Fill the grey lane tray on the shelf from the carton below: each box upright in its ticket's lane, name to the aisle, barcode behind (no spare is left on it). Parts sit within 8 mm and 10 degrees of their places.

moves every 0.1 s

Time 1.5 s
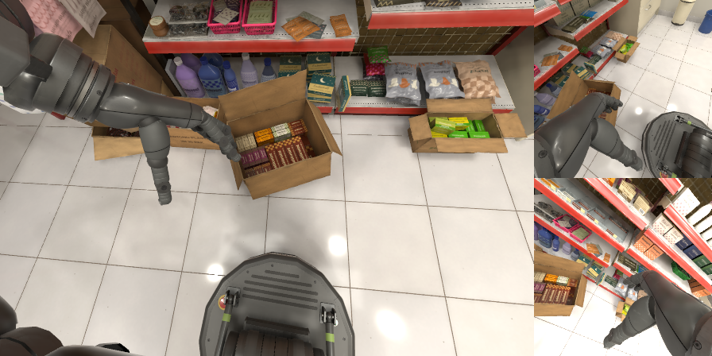C571 R559515308500600500513500599096t515488623i521606624m504606625r487607622l472604602e611506242 L469567273514584447432469434096t515512623i521394624m504394625r487393622l472396602e371537260 E509544

L524560495500511488500e504524507
L524560494501509488500e504527507
L524559492502508488500e506531508
L524559490503507487500e509532508
L523560488504506487500e509533506
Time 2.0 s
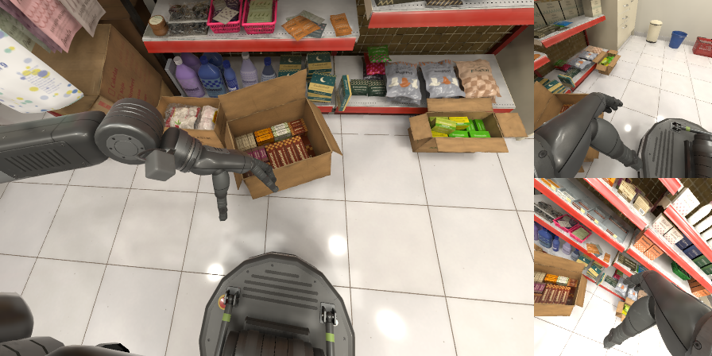C571 R559515308500600500513500599096t515488623i521606624m504606625r487607622l472604602e611505242 L483601268523580444416488448096t515512623i521394624m504394625r487393622l472396602e374551264 E509544

L522560486505505486500e510535504
L522559484506503486500e511537502
L521560483507501486500
L520558481508498486500
L517557480508496486500
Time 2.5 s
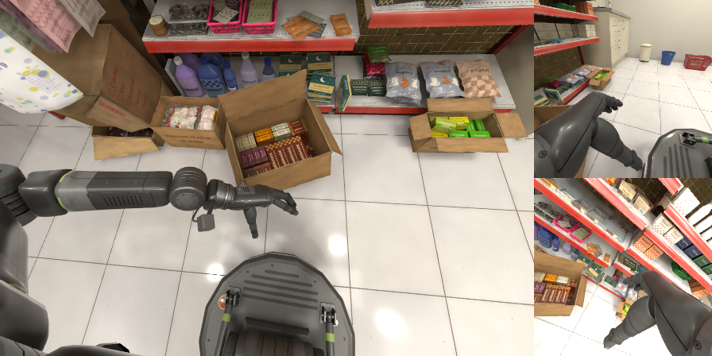C571 R559515308500600500513500599096t515488623i521606624m504606625r487607622l472604602e611505242 L494631260541577451415514450096t515512623i521394624m504394625r487393622l472396602e380570264 E509544

L513553480509494488500
L509546482508493490500
L504538484507492492500
L501535487507491494500
L496534487506489497500
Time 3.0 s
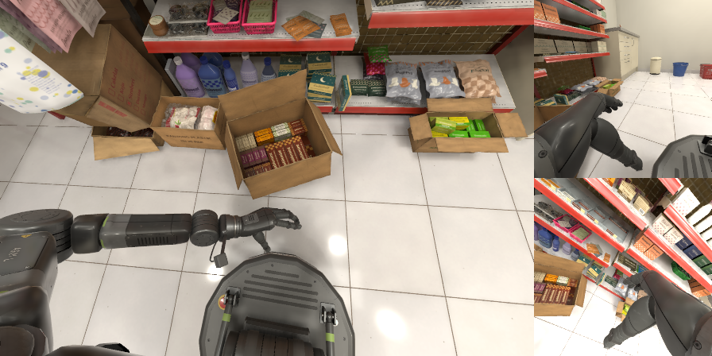C571 R559515308500600500513500599096t515488623i521606624m504606625r487607622l472604602e611505242 L498653253558575468426533442096t515512623i521394624m504394625r487393622l472396602e382590250 E509544

L493531488506488499500
L489530487505488502500
L486528488504487505500
L483527487502488507500
L479526486500488510500
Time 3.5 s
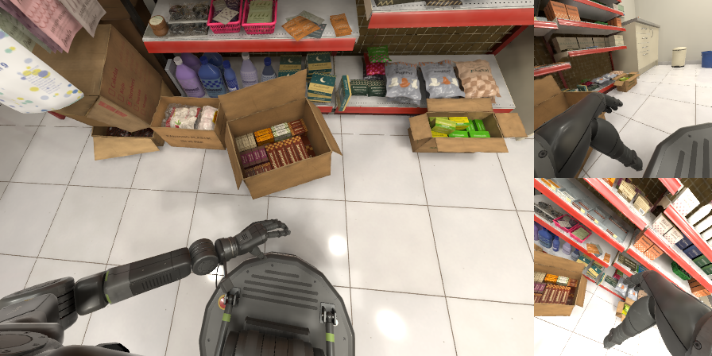C571 R559515308500600500513500599096t515488623i521606624m504606625r487607622l472604602e611505242 L492666248559579484436533431096t515512623i521394624m504394625r487393622l472396602e383601217 E509544

L477524484498489513500
L474524480496489516500
L471522477493489519500
L468519472489489522500
L468515469487490523500
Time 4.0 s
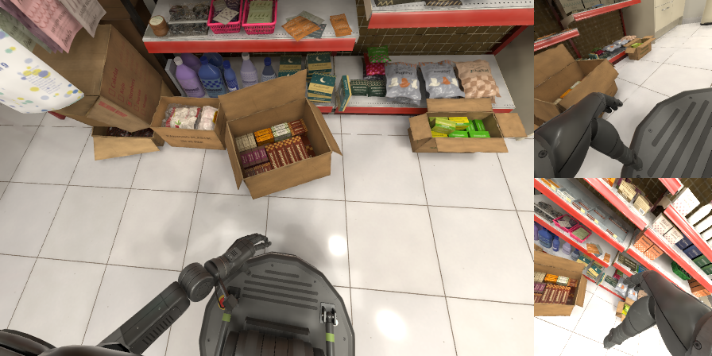C571 R559515308500600500513500599096t515488623i521606624m504606625r487607622l472604602e611506243 L475680236533593483446504416096t515512623i521394624m504394625r487393622l472396602e396601178 E509544

L471509468486492522500
L477504471486494519500
L483500476488495515500
L490498482491496511500
L494497487494497508500
